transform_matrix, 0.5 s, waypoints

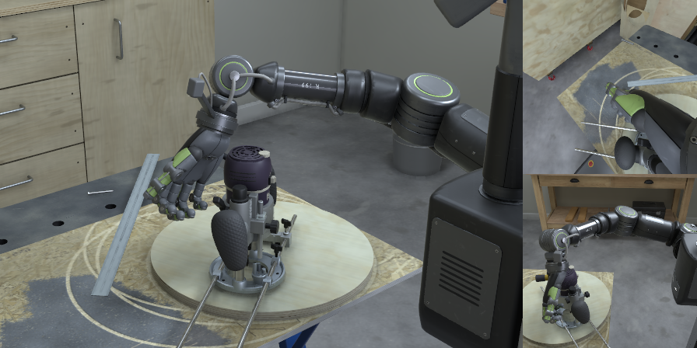R 461 187 1014, -67 32 -67, 74 35 -57, 0, tips 62 87 74, 25 81 94, 5 85 99, -15 80 95, -35 70 82. Camera -492 857 1612, 69 -59 -42, -64 -77 1
matrix: -0.048 0.743 -0.668 0.461 0.882 0.345 0.321 0.187 0.469 -0.573 -0.672 1.014; gripper: 0.000; thumb: 0.062 0.087 0.074; index: 0.025 0.081 0.094; middle: 0.005 0.085 0.099; ring: -0.015 0.080 0.095; little: -0.035 0.070 0.082

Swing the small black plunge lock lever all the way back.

matrix: -0.049 0.745 -0.665 0.445 0.882 0.345 0.322 0.209 0.469 -0.570 -0.674 1.098; index: 0.026 0.082 0.094; middle: 0.005 0.084 0.100; ring: -0.015 0.080 0.094; little: -0.034 0.069 0.082
